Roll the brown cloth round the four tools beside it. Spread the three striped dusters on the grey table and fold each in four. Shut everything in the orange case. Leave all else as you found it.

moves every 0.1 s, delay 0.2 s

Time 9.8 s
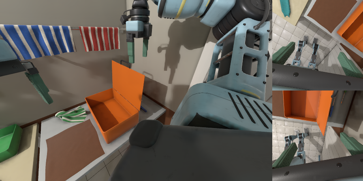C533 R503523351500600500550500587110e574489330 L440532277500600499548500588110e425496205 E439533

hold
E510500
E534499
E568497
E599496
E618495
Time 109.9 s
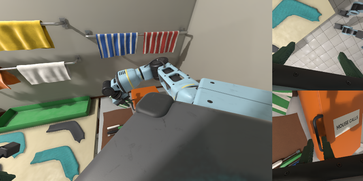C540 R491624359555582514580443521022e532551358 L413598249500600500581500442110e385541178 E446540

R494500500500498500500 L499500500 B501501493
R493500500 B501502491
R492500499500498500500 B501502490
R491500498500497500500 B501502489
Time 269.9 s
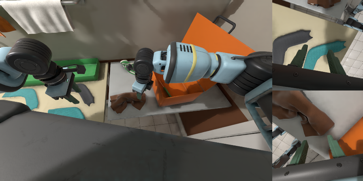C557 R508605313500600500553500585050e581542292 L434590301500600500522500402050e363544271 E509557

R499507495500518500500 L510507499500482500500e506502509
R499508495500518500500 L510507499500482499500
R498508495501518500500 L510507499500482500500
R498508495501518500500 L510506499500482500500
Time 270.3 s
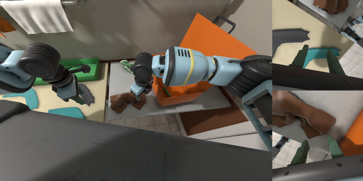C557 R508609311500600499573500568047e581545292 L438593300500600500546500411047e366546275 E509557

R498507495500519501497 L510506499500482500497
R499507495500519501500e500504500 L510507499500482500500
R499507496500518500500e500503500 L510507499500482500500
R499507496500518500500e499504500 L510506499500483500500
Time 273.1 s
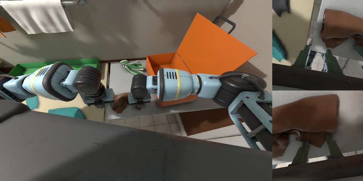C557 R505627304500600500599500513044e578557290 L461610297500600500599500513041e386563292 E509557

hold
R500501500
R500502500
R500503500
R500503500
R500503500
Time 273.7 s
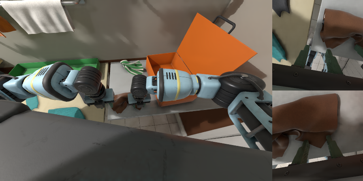C557 R505628304500600500599500513044e578557290 L461610297500600500599500513041e386563292 E509557

R501504500
hold
R501503500 L500500500
R501503500500500500493
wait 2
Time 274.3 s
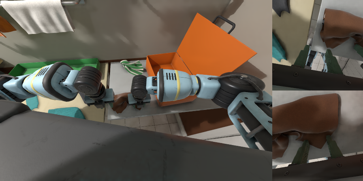C557 R505628305499600500599501514044e578558290 L461610297500600500599500513041e386563292 E509557

hold
hold
R500503500500500499490
hold
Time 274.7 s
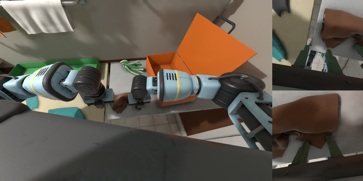C557 R505628305499600500599501514037e578558290 L461609297500600500599500513041e386563292 E509557

R501503500499500499510
hold
hold
hold
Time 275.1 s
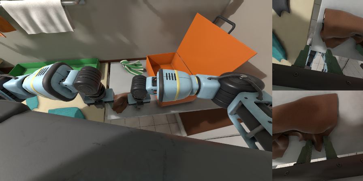C557 R505628305500600500599500514038e578558290 L461609297500600500599500513041e386563292 E509557

hold
R500503499500500500492
hold
R501503500
hold
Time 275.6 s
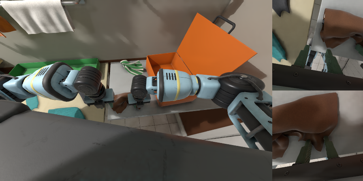C557 R504628305499600500599501514031e578558290 L461609297500600500599500513041e386563292 E509557

R501503500500501499495
hold
hold
hold
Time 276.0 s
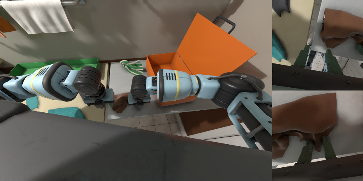C557 R504628305500600500599500513026e578558290 L461609297500600500599500513041e386563292 E509557

R502503500499500500495
hold
R501503500500500499500
hold
R501504500500500499494
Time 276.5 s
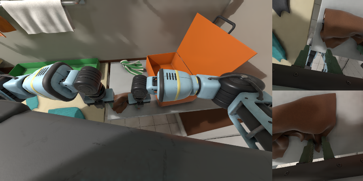C557 R505628305499600500599501513021e578558290 L461609297500600500599500513041e386563292 E509557

hold
R501503499
hold
R501503500499500500495
hold
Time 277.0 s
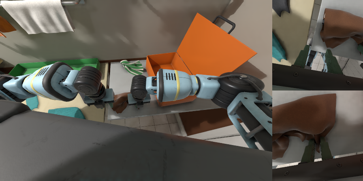C557 R504628305500600500599500513015e578558290 L461609297500600500599500513041e386563292 E509557

hold
hold
R501503500500500499496
hold
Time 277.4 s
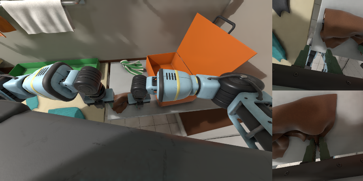C557 R504628305499600500599501513011e578558290 L461609297500600500599500513041e386563292 E509557

R501504500500500500504
hold
R501503499500500500495
hold
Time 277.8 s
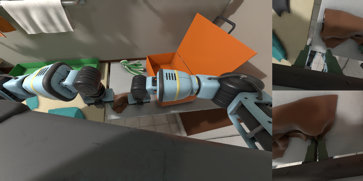C557 R504628305499600500599501514006e578558290 L461609297500600500599500513041e386563293 E509557

hold
hold
R501503500
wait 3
R501500500
R503500500
R504497501499501499500
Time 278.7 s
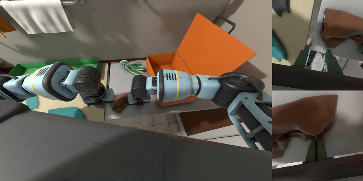C557 R504628305499600500599501514003e578558290 L461609297500600500599500513041e386563292 E509557

R505494501
R506491502
R507491503
R507492503
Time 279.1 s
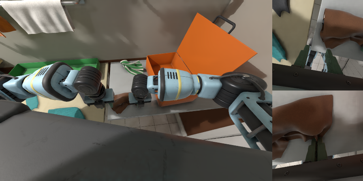C557 R506626305500600500599500513003e580556290 L461609297500600500599500513041e386563292 E509557

R508493503
R509494503
R510494503
R509495503
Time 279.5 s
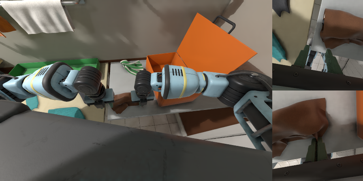C557 R510623306500600500599500513003e583554289 L461609297500600500599500513041e386563292 E509557

R508496503
R506497503
R504498502
hold
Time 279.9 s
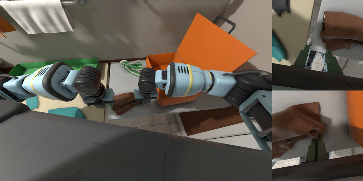C557 R513621308500600500599500513003e586553289 L461609297500600500599500513041e386563292 E509557

hold
R500500500
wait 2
L505503500
L510506500500500500503
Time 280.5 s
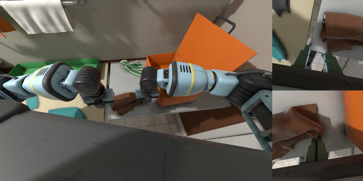C557 R514620308500600500599500513003e587553289 L461609297500600500599500513041e386563292 E509557

L515510500
L519513501
L521514500
L521514500
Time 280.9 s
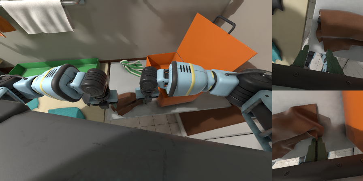C557 R514620308500600500599500513003e587553289 L468613297500600500599500513044e392567295 E509557

L519514500
L516513500
L510513500
L505514500
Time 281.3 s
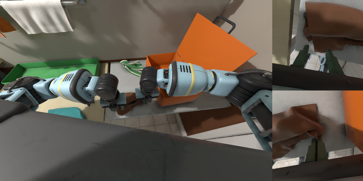C557 R514620308500600500599500513003e587553289 L476619297500600500599500513044e400572298 E509557

L502514500
L502513499
L502511499
L501508499
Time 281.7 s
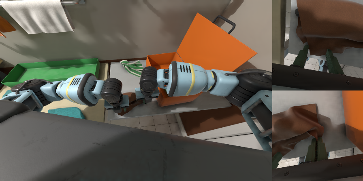C557 R514620308500600500599500513003e587553289 L477625297500600500599500513044e401575297 E509557

hold
hold
hold
L500501501
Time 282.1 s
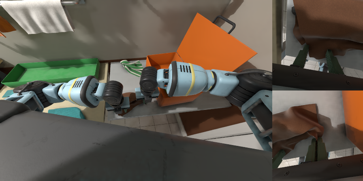C557 R514620308500600500599500513003e587553289 L477627297500600500599500513044e401576296 E509557

L500502500
L500503500
hold
L500503500
hold
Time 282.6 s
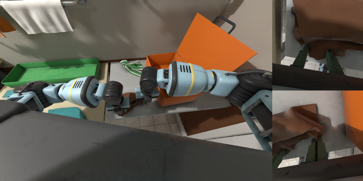C557 R514620308500600500599500513003e587553289 L477628297500600500599500513044e401576296 E509557

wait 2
L500503500500500500493
hold
L500502500
hold
L500503500500500500494
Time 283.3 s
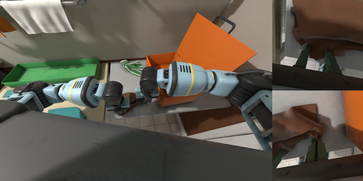C557 R514620308500600500599500513003e587553289 L478628297500600500599500513037e401576296 E509557

hold
hold
hold
L500502499500500501494
hold
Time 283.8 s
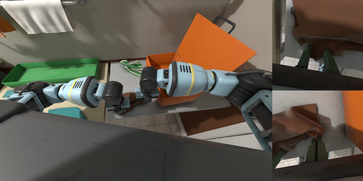C557 R514620308500600500599500513003e587553289 L478628297500600500599500513032e401576296 E509557

L500503500
L499503500
L499503500499500500495
hold
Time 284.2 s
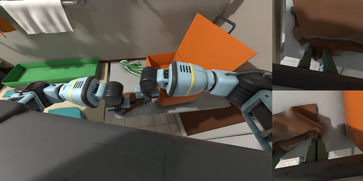C557 R514620308500600500599500513003e587553289 L478628297500600501599500513026e401576296 E509557

hold
hold
L499503500500499500494
hold
hold
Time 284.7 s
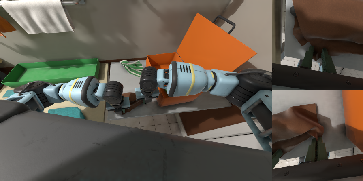C557 R514620308500600500599500513003e587553289 L478628297500600500599500513016e401576296 E509557

hold
L499502499500500501494
L499503499
L500503500
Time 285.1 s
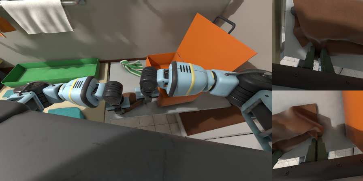C557 R514620308500600500599500513003e587553289 L478628297500600500599500514010e401576296 E509557

hold
L500503500500500500497
L500503500500500500497
hold
hold
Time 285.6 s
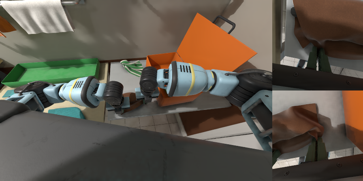C557 R514620308500600500599500513003e587553289 L478628297500600501599500514006e401576296 E509557

hold
hold
hold
hold
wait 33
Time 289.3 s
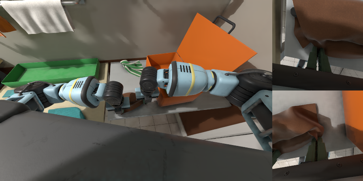C557 R514620308500600500599500513003e587553289 L478628297500600500599500514006e401576296 E509557

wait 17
L498500500
R500499501 L497498500
R499497502 L495494502500501500495
R499496502 L494489503
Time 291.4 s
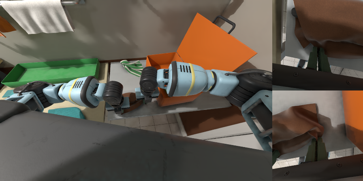C557 R514620308500600500599500513003e587553289 L477628297500600500599500514005e401576296 E509557

R498495502 L493487503499500500500
R498495502 L492487503
R499494502 L492487505
R499493503 L492487505
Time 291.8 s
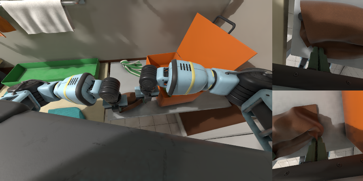C557 R513618309500600500599500513003e586552289 L474623299500600500599500513002e398573296 E509557

R499492503 L492487506
R499492503 L492488506
R499493503 L491489505
R500494503 L491490505
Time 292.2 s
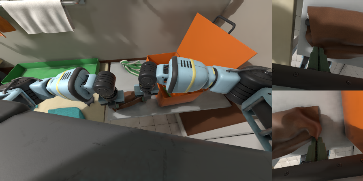C557 R512615310500600500599500513003e585551290 L471617301500600500599500513002e395569296 E509557

R501495502 L493492504
R502497502 L494495502
R502499502
Re500495501
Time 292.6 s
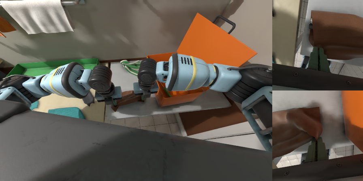C557 R511613310499600499599501513003e585550290 L469613303501600500599499513002e393567296 E509557

hold
hold
R503499502 L498500501
R502498504 L498498503
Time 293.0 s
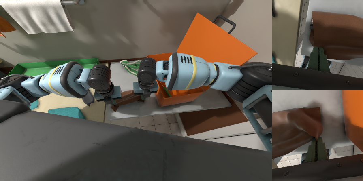C557 R511612311499600499599501513003e585548290 L469613303501600500599499513002e393567296 E509557

R501496506 L498495506
R500494508 L498494509
R499493509 L499493511
R498493510 L499492512
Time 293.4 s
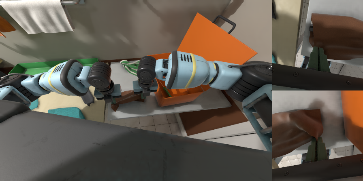C557 R511611313500600500599500513003e584547291 L469611306500600500599500513002e393566297 E509557

R497492511 L499492514
R497492513 L499492516e501491504
R497493516 L499493518
R497494519 L498493519
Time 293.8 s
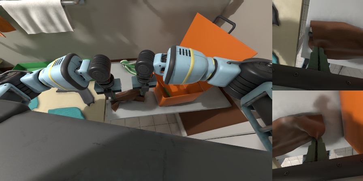C557 R510607317501600500599500513003e581546292 L468608312500600499599500513002e394563298 E509557

R497495520 L498494520
R497494519 L498494521
R497495519 L498495521
R497498520 L497498520501501500500
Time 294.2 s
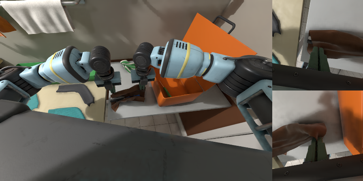C557 R508605326500600500599500513003e577544293 L468605321500600499599500513002e395561300 E509557

R498502520501500500500 L497502520502500500500
R498506520503500501500 L497506521503500500500
R498509520504500501500 L498508520503500500500
R497510519503500500500 L498510519503500501500
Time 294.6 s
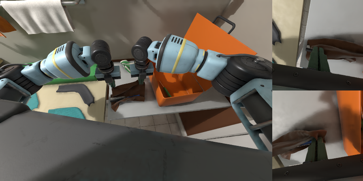C557 R507605335500600502599500513003e572545293 L466605330500600502599500513002e396560301 E509557

R497510519503500500500 L497510520504500501500
R497510520504500500500 L497510520504500500500
R498511519504500501500 L498511519504500500500
R498512517504500501500e490503501 L498511517504500500500
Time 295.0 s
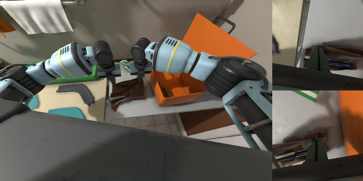C557 R506610344500600507599499513003e567547294 L465610338499600506599500513002e397561301 E509557

R499513515504500500500 L498512515503500500500
R498512513503500500500 L498513514503500501500e502501501
R498514511503500501500 L499514512504500501500
R499514511503500501500 L499513511504500500500
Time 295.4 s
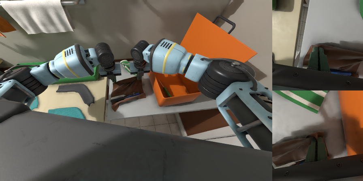C557 R505615350499599511599499513003e562549294 L464615345498599511599500513002e399563301 E509557

R499514511503500500500 L499514510503500500500
R498514510504500500500 L498514511503500500500
R499513510504500501500 L498514510503500501500
R499513509503500501500 L499512509503500501500
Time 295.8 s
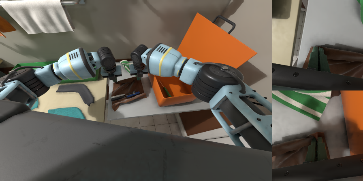C557 R505621355499599516599499513003e559553293 L464621350498599516599500513002e400565301 E509557

R499510507502500500500 L500509507
R499506504 L499506504501500500500
R500502502 L499503502501500500500
hold
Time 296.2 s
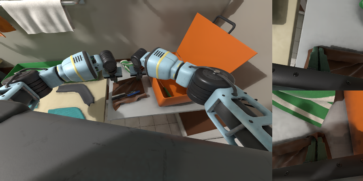C557 R504625358498598519599500513003e556555292 L463625353497598519599500513002e401566301 E509557

R500500500
hold
R500500500500499500500 L500500500500501500500
R500500500500496499500 L500500500500504501500
R500499500500493499500 L500499500500507501500
